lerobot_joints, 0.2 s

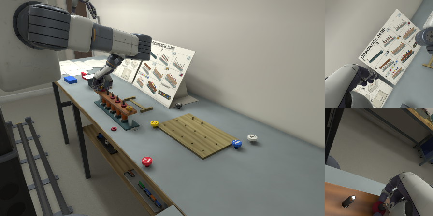R joints 74 -2 -97 65 115 -73 -88, 427 133 82, 1 -1 -100, -85 53 -1, 9, tips 16 30 107, 18 63 108, 7 45 63, -10 43 56, -22 42 51. L joints 95 74 -64 96 105 -85 -14, 511 377 432, 0 0 -100, -77 64 0, 96, tips 15 12 123, 21 -106 124, 4 -106 125, -13 -107 122, -28 -104 102. Torso joints 807. Base. Camera -201 -862 509, 67 61 -42, 68 -74 -1
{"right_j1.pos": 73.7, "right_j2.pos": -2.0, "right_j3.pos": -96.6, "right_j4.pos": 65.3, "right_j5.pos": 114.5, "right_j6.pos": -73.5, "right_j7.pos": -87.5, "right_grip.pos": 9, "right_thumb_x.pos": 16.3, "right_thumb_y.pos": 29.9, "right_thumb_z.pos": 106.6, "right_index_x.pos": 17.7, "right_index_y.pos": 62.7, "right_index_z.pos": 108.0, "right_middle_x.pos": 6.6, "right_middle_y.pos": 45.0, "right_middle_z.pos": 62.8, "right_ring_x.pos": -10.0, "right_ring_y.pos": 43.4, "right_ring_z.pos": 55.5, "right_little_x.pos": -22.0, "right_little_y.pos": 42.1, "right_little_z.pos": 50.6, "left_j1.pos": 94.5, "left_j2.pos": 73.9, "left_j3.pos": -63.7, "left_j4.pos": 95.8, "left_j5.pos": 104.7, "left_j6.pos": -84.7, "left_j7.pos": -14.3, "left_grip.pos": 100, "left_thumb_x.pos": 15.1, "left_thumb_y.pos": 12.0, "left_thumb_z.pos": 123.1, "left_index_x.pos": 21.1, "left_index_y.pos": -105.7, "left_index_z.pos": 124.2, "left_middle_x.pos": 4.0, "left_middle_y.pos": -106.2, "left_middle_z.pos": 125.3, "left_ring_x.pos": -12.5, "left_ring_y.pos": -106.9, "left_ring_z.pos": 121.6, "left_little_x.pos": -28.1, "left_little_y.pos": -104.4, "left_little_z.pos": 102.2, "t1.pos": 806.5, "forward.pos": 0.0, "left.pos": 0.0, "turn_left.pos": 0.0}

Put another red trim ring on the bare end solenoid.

{"right_j1.pos": 72.7, "right_j2.pos": -2.1, "right_j3.pos": -96.0, "right_j4.pos": 64.8, "right_j5.pos": 113.3, "right_j6.pos": -73.8, "right_j7.pos": -87.7, "right_grip.pos": 0, "right_thumb_x.pos": 16.0, "right_thumb_y.pos": 33.7, "right_thumb_z.pos": 104.6, "right_index_x.pos": 19.1, "right_index_y.pos": 56.0, "right_index_z.pos": 105.1, "right_middle_x.pos": 6.6, "right_middle_y.pos": 45.1, "right_middle_z.pos": 62.7, "right_ring_x.pos": -10.4, "right_ring_y.pos": 42.9, "right_ring_z.pos": 55.6, "right_little_x.pos": -21.6, "right_little_y.pos": 42.1, "right_little_z.pos": 50.5, "left_j1.pos": 94.5, "left_j2.pos": 74.0, "left_j3.pos": -63.7, "left_j4.pos": 95.9, "left_j5.pos": 104.7, "left_j6.pos": -84.6, "left_j7.pos": -14.3, "left_grip.pos": 100, "left_thumb_x.pos": 15.1, "left_thumb_y.pos": 12.0, "left_thumb_z.pos": 123.1, "left_index_x.pos": 21.1, "left_index_y.pos": -105.7, "left_index_z.pos": 124.2, "left_middle_x.pos": 4.0, "left_middle_y.pos": -106.2, "left_middle_z.pos": 125.3, "left_ring_x.pos": -12.5, "left_ring_y.pos": -106.9, "left_ring_z.pos": 121.6, "left_little_x.pos": -28.1, "left_little_y.pos": -104.4, "left_little_z.pos": 102.2, "t1.pos": 806.7, "forward.pos": 0.0, "left.pos": 0.0, "turn_left.pos": 0.0}
